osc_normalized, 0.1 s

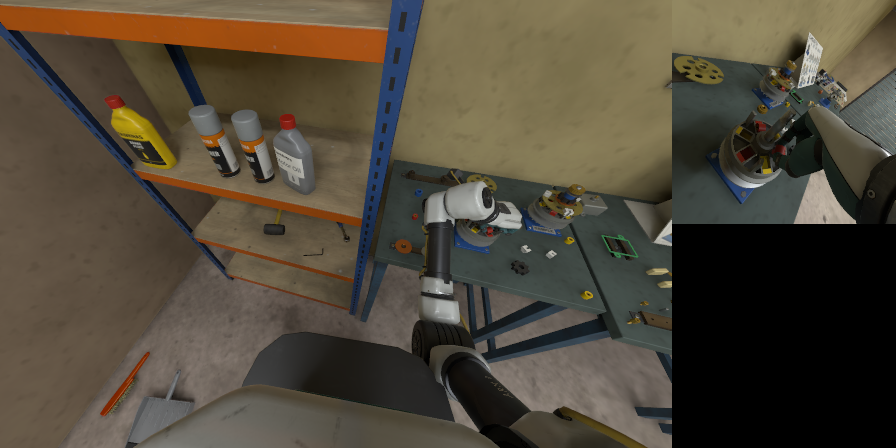R 519 -357 96, 13 -24 -96, 28 -92 27, 3, tips 15 33 124, 16 57 125, 7 45 63, -10 42 56, -22 42 51. Base. Head 9 51. Camera 81 9 604, 60 10 -79, 15 -99 -1

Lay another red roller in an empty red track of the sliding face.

[0.004, -0.004, -0.008, 0.105, 0.029, 0.000, 1.00, 0.000, 0.000, 0.000, 0.000, 0.000, 0.000, 0.000, 0.000, 0.000, 0.000, 0.000, 0.000, 0.000, 0.000, 0.000, 0.000, 0.000, 0.000, 0.000, 0.000]
